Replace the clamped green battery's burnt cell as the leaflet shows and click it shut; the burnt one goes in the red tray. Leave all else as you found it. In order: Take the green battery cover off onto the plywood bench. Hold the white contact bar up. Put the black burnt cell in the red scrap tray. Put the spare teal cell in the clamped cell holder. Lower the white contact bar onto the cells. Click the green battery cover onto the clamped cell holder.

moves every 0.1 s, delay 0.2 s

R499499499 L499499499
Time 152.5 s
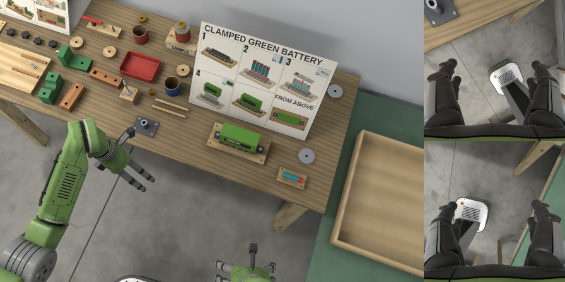C569 R521771261496597525600505496126t518426647i518574647m482574647r482426647e470743200 L440771333524597500568483429126t518574647i518426647m482426647r482574647e396727264

hold
L499500500500499500500
R500500499 L499500501501497501500
L499500501502496502500
L498501502502495502500
L497501503502493502500
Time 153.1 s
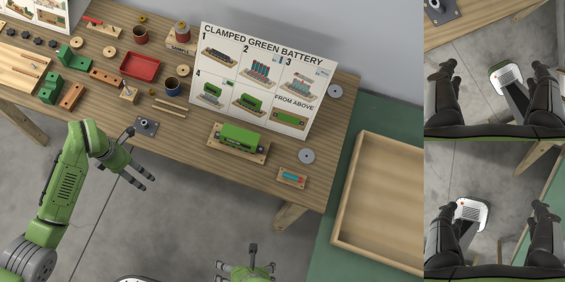C569 R521771261496597525600505496126t518426647i518574647m482574647r482426647e470743200 L440771334523597502571485431126t518574647i518426647m482426647r482574647e396728264

L497500504503491502500
L497500505504489503500
L496500506505487503500
L495500507506486503500
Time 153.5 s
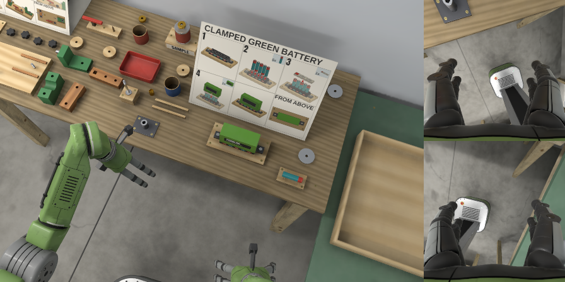C569 R521771261496597525600505496126t518426647i518574647m482574647r482426647e470743200 L439772336518598509580490441126t518574647i518426647m482426647r482574647e396729263

L495499508506485503500
L496497509507483502500
L496496510509482501500
L495495510510481501500
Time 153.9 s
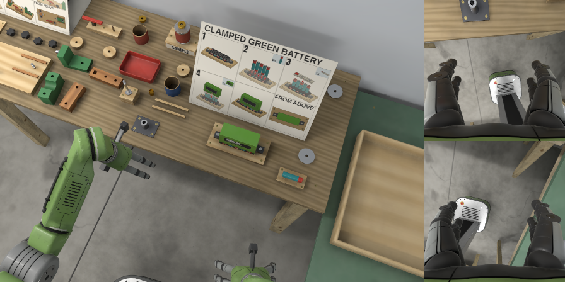C569 R521771261496597525600505496126t518426647i518574647m482574647r482426647e470743200 L437771341511597521592498461126t518574647i518426647m482426647r482574647e397731261

L495493511511480500500e500503492
L495491511513479498500e499502491
L496489511514478496500e499503491
L497486512515478495500
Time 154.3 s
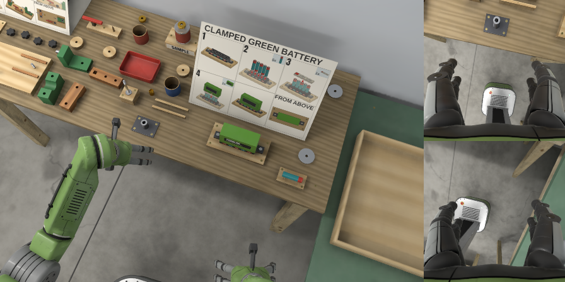C569 R521771261496597525600505496126t518426647i518574647m482574647r482426647e470743200 L435769347503592539600501490126t518574647i518426647m482426647r482574647e396732258

L498483512516478493500
L499480511518478491500
L499478510519479488500
L500475509520480486500
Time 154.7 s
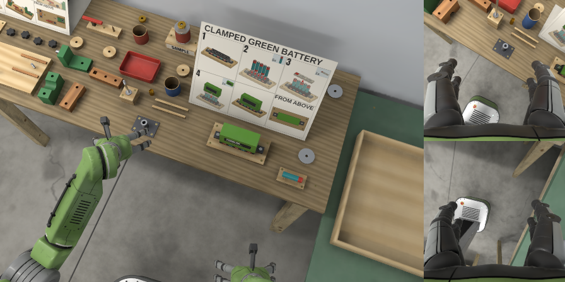C569 R521771261496597525600505496126t518426647i518574647m482574647r482426647e470743200 L434762352496582556598491519126t518574647i518426647m482426647r482574647e396734255

L501472507520481484500e497504489
L503470505521482482500e496503489
L505468503522484479500e496504489
L505465502523486477500e495504489
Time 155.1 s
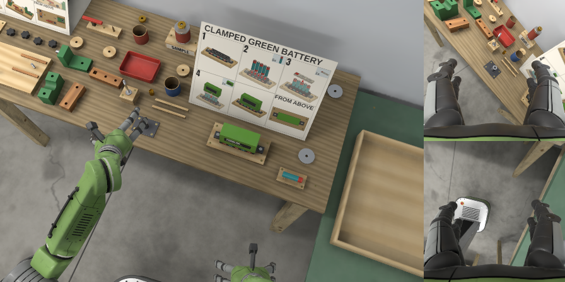C569 R521771261496597525600505496126t518426647i518574647m482574647r482426647e470743200 L435749357493561579581457541126t518574647i518426647m482426647r482574647e395736250

L504464501523489477500
L499467501525493479500
L491476504525498487500e485508482
L484493506522503499500e481505479
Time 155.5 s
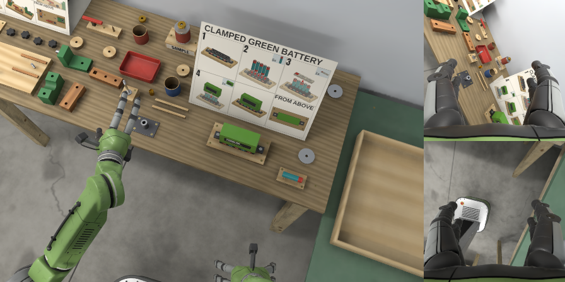C569 R521771261496597525600505496126t518426647i518574647m482574647r482426647e470743200 L436733358495533594553421531126t518574647i518426647m482426647r482574647e392739245

L480511505517508509500e479502477
L483523502513511515500e481501476
L491526499511514516500e485502478
L503521497510517515500e491501484
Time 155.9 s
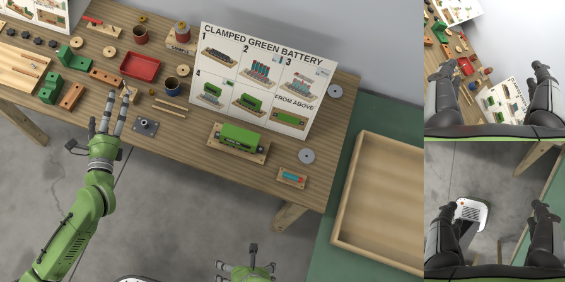C569 R521771261496597525600505496126t518426647i518574647m482574647r482426647e470743200 L430735361503508600561421504126t518574647i518426647m482426647r482574647e384740236

L517509497511520514500e497501492
L530497499512522513500e502500501
L537489499513523513500
L539487497514524513500
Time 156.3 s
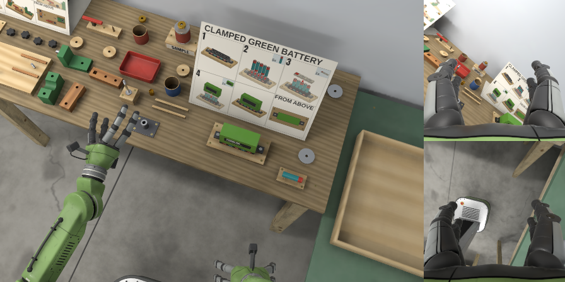C569 R521771261496597525600505496126t518426647i518574647m482574647r482426647e470743200 L438739360531495595573437473126t518574647i518426647m482426647r482574647e382741232

L538491493513525514500
L535495489512525514500
L531500486511524514500
L527505483510523514500
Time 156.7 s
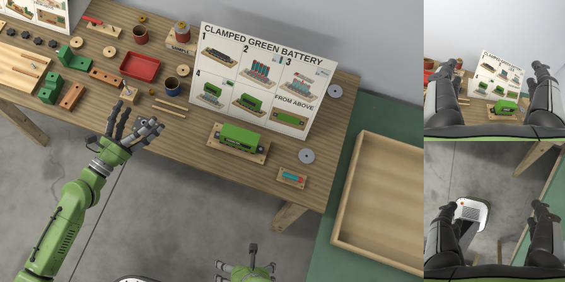C569 R521771261496597525600505496126t518426647i518574647m482574647r482426647e470743200 L455735357564488576567460437126t518574647i518426647m482426647r482574647e385740238

L523509482509523514500
L519511482507523514500
L514511482506522514500e504500519
L509512483505520514500e504501519
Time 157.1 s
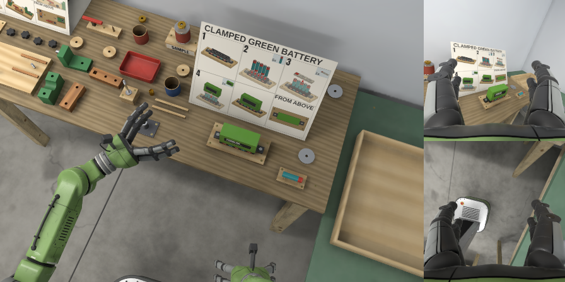C569 R521771261496597525600505496126t518426647i518574647m482574647r482426647e470743200 L467739348587496549547482414126t518574647i518426647m482426647r482574647e387740245

L505514485504519515500
L501513486503518515500
L497514488503517514500
L493515490502515514500
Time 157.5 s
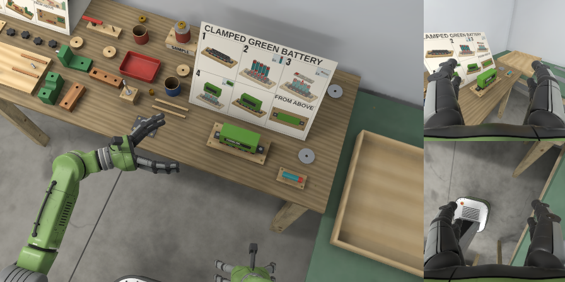C569 R521771261496597525600505496126t518426647i518574647m482574647r482426647e470743200 L470746340596513523524495403126t518574647i518426647m482426647r482574647e388739252

Re500499500 L489515492501514515500e502498518
L487515493501513515500
L485515495501511514500
L484514496501510513500
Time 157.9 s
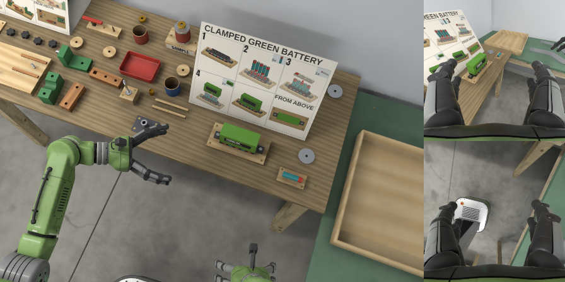C569 R521771261496597525600505496126t518426647i518574647m482574647r482426647e470743200 L465754336594533503503501400126t518574647i518426647m482426647r482574647e389738259

L483513497501509513500
Re500499500 L482511498501507512500e500498511
L483509498501506511500e500499510
L484509498500506510500e500497509
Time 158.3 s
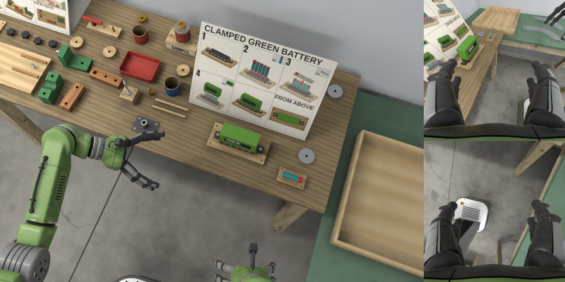C569 R521771261496597525600505496126t518426647i518574647m482574647r482426647e470743200 L458761335586550493490502400126t518574647i518426647m482426647r482574647e389736264

Re500499500 L486507500500505508500e500497509
L488506500500503507500
L490504500501503506500
L492503499500502504500
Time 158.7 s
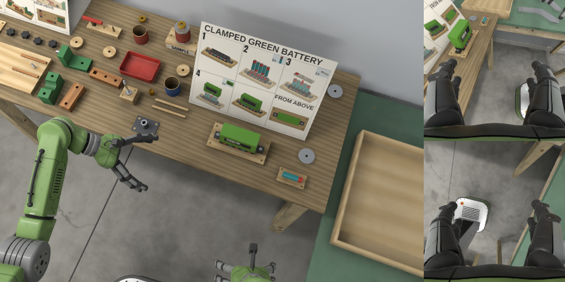C569 R521771261496597525600505496126t518426647i518574647m482574647r482426647e470743200 L451765335579560487484500401126t518574647i518426647m482426647r482574647e389735267

L494502499500501503500
hold
hold
hold
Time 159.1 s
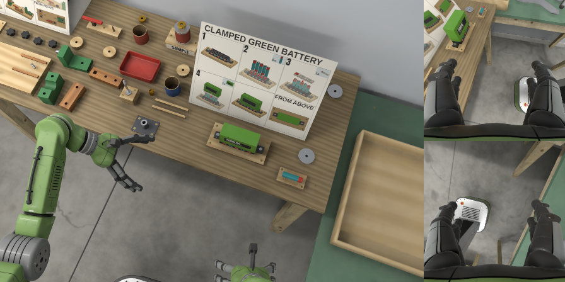C569 R521771261496597525600505496126t518426647i518574647m482574647r482426647e470743200 L449766335575564486482500402126t518574647i518426647m482426647r482574647e389735268

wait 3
L499498498
hold
hold
L500500499
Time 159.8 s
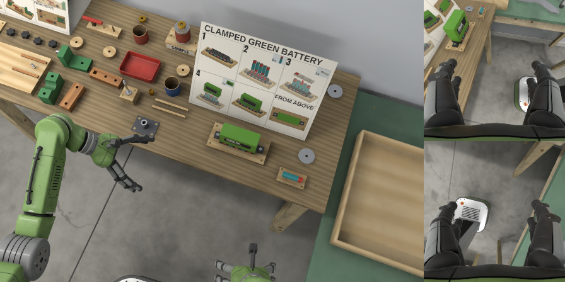C569 R521771261496597525600505496126t518426647i518574647m482574647r482426647e470743200 L449766335575564486481500402126t518574647i518426647m482426647r482574647e389734268

hold
B504499498
B513497493
B525494487
B535492482
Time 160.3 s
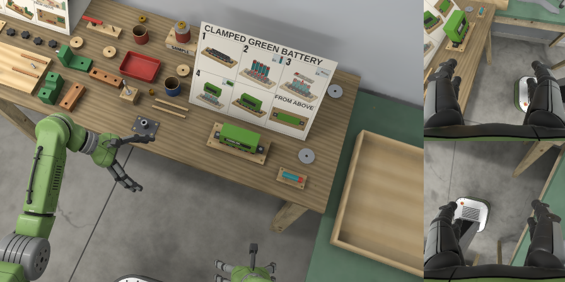C569 R522771261497597525600505495126t518426647i518574647m482574647r482426647e471743201 L450765336575564485481500402126t518574647i518426647m482426647r482574647e391734270

B542490479
B548488476
B551487474
B551488474
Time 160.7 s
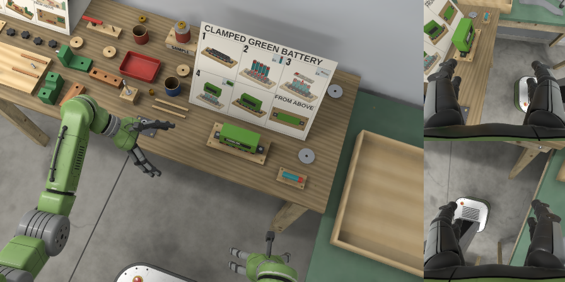C569 R535771272498597525599505489126t518426647i518574647m482574647r482426647e480743214 L468766350574564480475500403126t518574647i518426647m482426647r482574647e405734288

B548488475
B543489477
B536491481
B528494486
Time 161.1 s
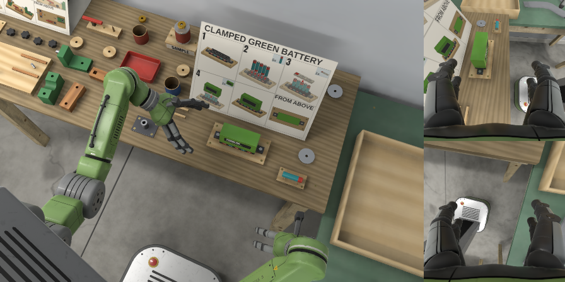C569 R552771282500597525598505481126t518426647i518574647m482574647r482426647e492742228 L491766365572564475467500406126t518574647i518426647m482426647r482574647e422735307

B517496491
hold
hold
R497498497500499499500 L498498496i500501500m500501500r500499500 B500500500
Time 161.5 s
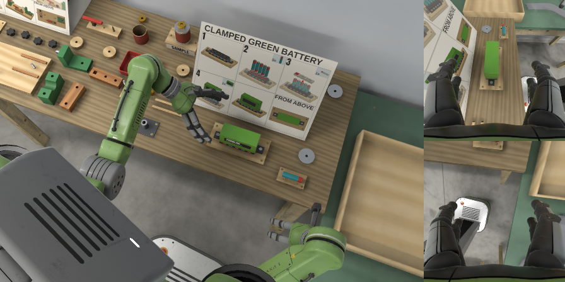C569 R559772285500597525597505478126t518426647i518574647m482574647r482426647e497742233 L501766371571564472464500407126t518574647i518426647m482426647r482574647e430735314

R499499502499493497500 L504505498t500494500i500506500m500506500r500494500
R503501508498484495500 L513514501t500488500i500512500m500512500r500488500
R505501512496475492500 L522523500t500488500i500512500m500511500r500488500
R504500513495467489500 L527529497t500491500i500511500m500511500r500489500
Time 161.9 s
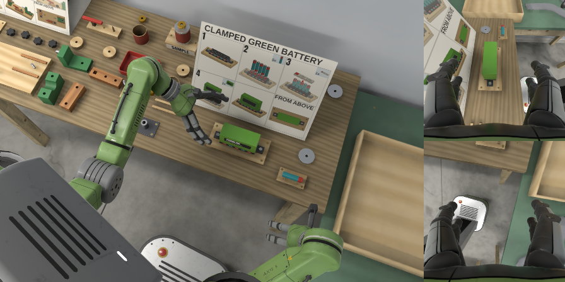C569 R558771285502597524599501490126t518426647i518574647m482574647r482426647e498742234 L502769369572564473464500407120t518568647i518432647m482432647r482568647e431735315

R502500513495463488500 L528533494t500494500i500511500m500511500r500489500
R500499512495461487500 L527531493501500499500t500495500i500511500m500511500r500489500
R500499512495461487500 L523528492t500495500i500511500m500511500r500489500
R501499513495461487500 L519524492501500500500t500493500i500511500m500511500r500489500
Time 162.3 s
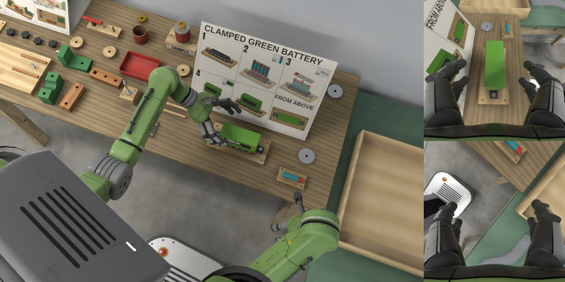C569 R560772291506598518593487536126t518426647i518574647m482574647r482426647e501742234 L514781368571564472464499407098t518558647i518445647m482444647r482555647e434736316

R502499514494461488500 L514519494t500492500i500511500m500511500r500489500
R503500514493461488500 L511514496t500492500i500511500m500511500r500489500
R502500513493461488500 L506508497t500491500i500512500m500512500r500488500
R502499513493461487500 Lt500491500i500512500m500512500r500488500
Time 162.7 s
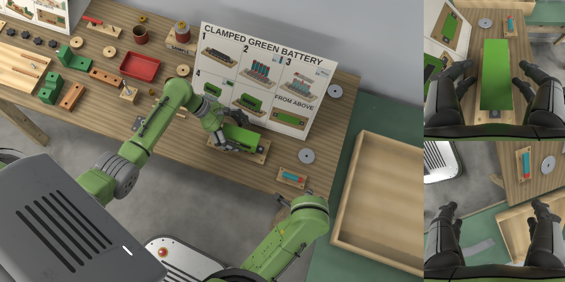C569 R561772298516598515546479586126t518426647i518574647m482574647r482426647e504741235 L522791365571564472463500407073t518549647i518459647m482459647r482541647e439737317

R502499513492462487500 Lt500491500i500512500m500512500r500488500
R501499512491462488500 L498499499t500490500i500506500m500506500r500494500
R501499513491462488500 Lt500488500i500506500m500506500r500501500
R502500513491463488500e501495500 Lt500488499e500500501
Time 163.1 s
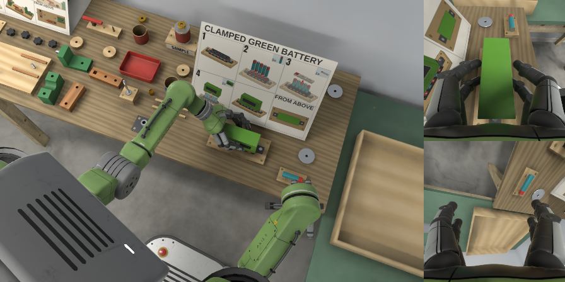C569 R563771304525596515486488598126t518426647i518574647m482574647r482426647e505740236 L522792365571564472464500407050t518537647i518472647m482472647r482531647e439737317

R502500511492470490500 Lt500495499i500512497m500512497r500486497
R500500507494479493500 Lt500486495i500527490m500527490r500469490
R499499503498489496500 Lt500475490i500539481m500538481r500457481
R500499500500496498500 Li500537482m500537482
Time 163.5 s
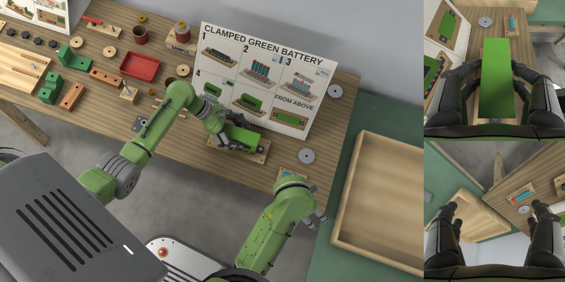C569 R564772309532593516444505583126t518426647i518574647m482574647r482426647e505738236 L522792365572564472464500407040t518531647i518475647m482475647r482531647e439737317

R499499499 Lr500459482
hold
Li500537482r500459482
Lm500537482
hold
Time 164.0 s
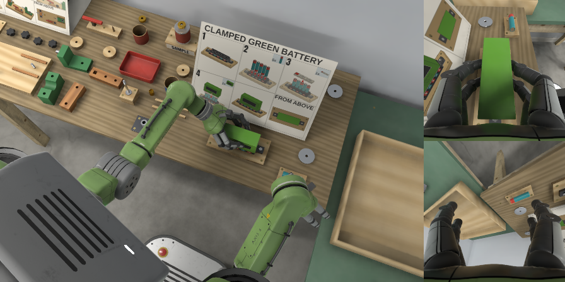C569 R564772309533593517441506581126t518426647i518574647m482574647r482426647e505739236 L523792365571564472464500407038t518530646i518476646m482476646r482530647e439737317

R498499499
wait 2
R499499499
hold
R499499500499496499500 L499495500
R499499503496489496500 L499488500
R500500507494480493500 L498477499
R501500510491472489500 L498467499t500475491i500538481m500538481r500458481
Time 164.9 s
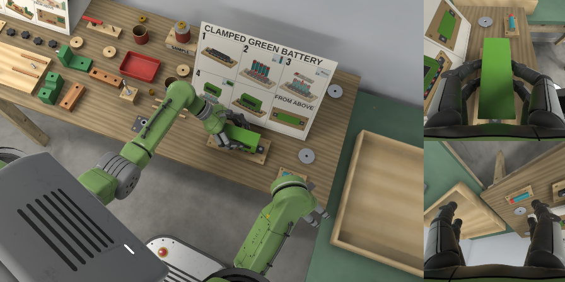C569 R564771309533593517438508578126t518426647i518574647m482574647r482426647e505738236 L523791365571564472464500407038t518530646i518476646m482476646r482530647e439737317

R502500512489466487500 L497462499
R502499513488463486500 L495461499
R502499513488462486500 L487469500
R502500512487463486500 L474482501
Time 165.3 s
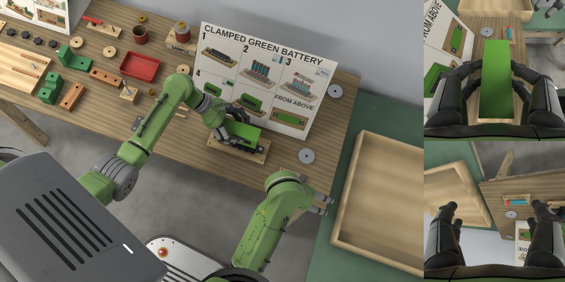C569 R565772314540590520414530541126t518426647i518574647m482574647r482426647e506738236 L521777365572564473464500407038t518530646i518476646m482476646r482530646e437735315

R502500512487464485500 L462493503
R501500513486463484500 L454500504
R501500513486464483500 L449503504
R502499513486464483500 L448504503
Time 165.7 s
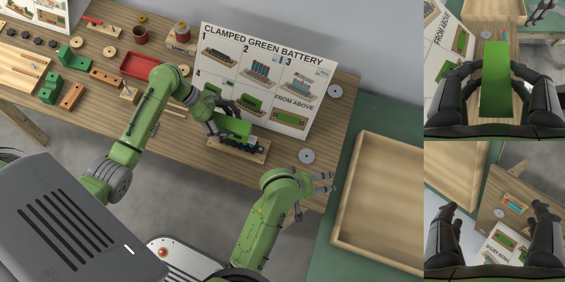C569 R566772320545586525413549490126t518426647i518574647m482574647r482426647e506738236 L512770366572564473464501407038t518530646i518476646m482476646r482530646e433736314

R502500512486466483500 L449504503
R503500512487468483500 L449505503
R503500510488472485500 L454510503
R502500508489476487500 L464518502
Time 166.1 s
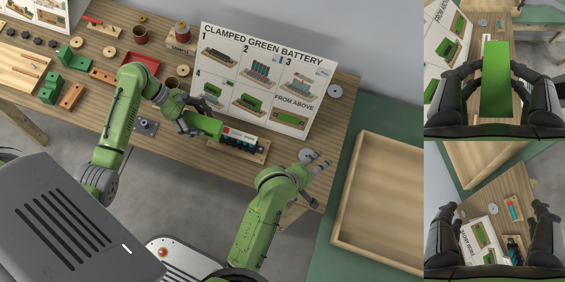C569 R567772326551580533447558438126t518426647i518574647m482574647r482426647e506738236 L490771368572564473464501407038t518530646i518476646m482476646r482530646e426736310

R502499509489476486500 L476529501
R502500511487472482500 L488541500
R503500512486469480500 L496543500
R503500513485468479500 L500537499
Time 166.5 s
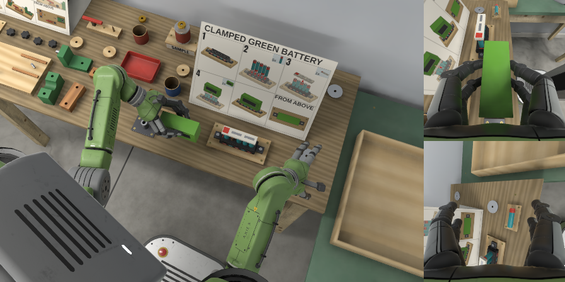C569 R569772331554574540496549413126t518426647i518574647m482574647r482426647e506738236 L473782370572564472464500407038t518530646i518476646m482476646r482530646e421738311

R503500512485469478500 L500527499
R503500512485470478500 L500518499
R503500509487474481500 L500509498
R502499507491481486500 L499505498
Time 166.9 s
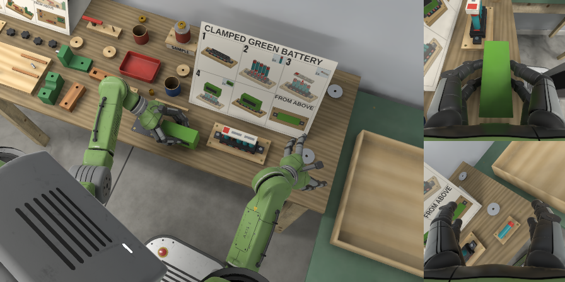C569 R570772338555568549549521415126t518426647i518574647m482574647r482426647e506738236 L473796370572564472463500407038t518530646i518476646m482476646r482530646e422740313

R500500505495488492500 Li500539480r500457480
R500500503
R500500501500499499500
hold
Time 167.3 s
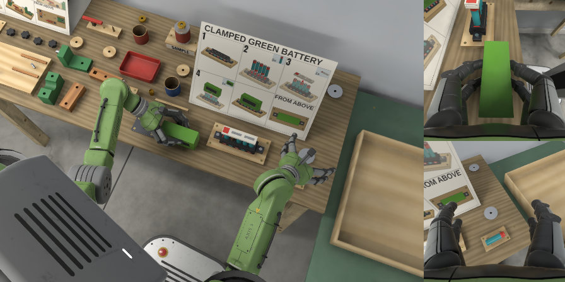C569 R571772341554564555571500430126t518426647i518574647m482574647r482426647e506738237 L473797370571564472464500407038t519530646i518476646m482476646r482530646e422740313

R499499500
R494499502500499500500 Lt500487496i500522492m500521493r500476493
R485500506500497500500 L500506498t500501500i500501500m500501500r500499500
R473502512500494500500 Li500499500m500499500r500501500
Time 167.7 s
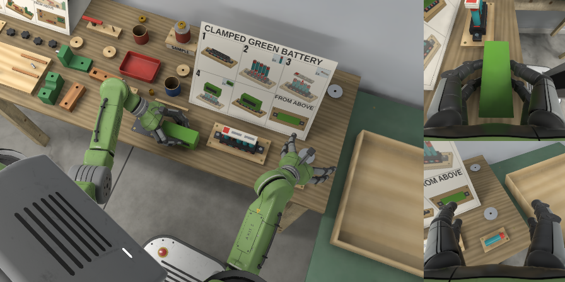C569 R571772341554564555571500430126t518426647i518574647m482574647r482426647e506738236 L473797370571564472464500407038t519530646i518476646m482476646r482530646e422740313

R462503517500491500500 L499506497t500501500i500498500m500498500
R455503520500488500500 Lt500501500i500499500m500499500r500501500
R451503520500487501500 Lt500502500i500498500m500499500r500502500
R450502519500487501500 L499495498t500506500i500491500m500491500r500505500
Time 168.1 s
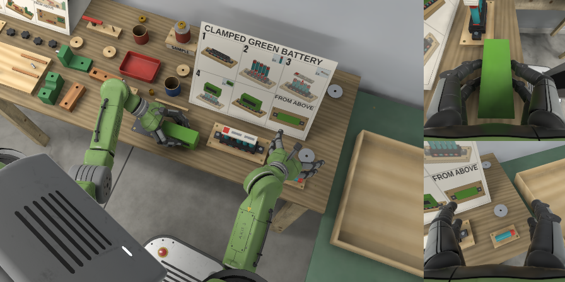C569 R558773347549564560578499438126t518426647i518574647m482574647r482426647e506738235 L473798370571564472464500407043t519532646i518473646m482473646r482532646e422740313

R451502519500488501500 L498487499i500490500m500490500r500504500
R452503520500488501500 L496478500t500502500i500493500m500492500r500502500
R455503520501488500500 L494470501t500499501m500497500
R465506517501490500500 L497466500e499497497
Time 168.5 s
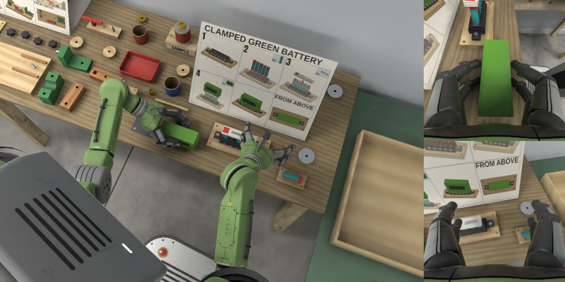C569 R536774357537564567588499452126t518426647i518574647m482574647r482426647e507739238 L473795370572564472464500407056t519538646i518465647m482466646r482536646e421740312

R479512514500494501500e500500511 L503466496e500501499
R492517511500497501500e500499507 L507472492e501497494
R499518508 L509481492
R502514504 L508490493
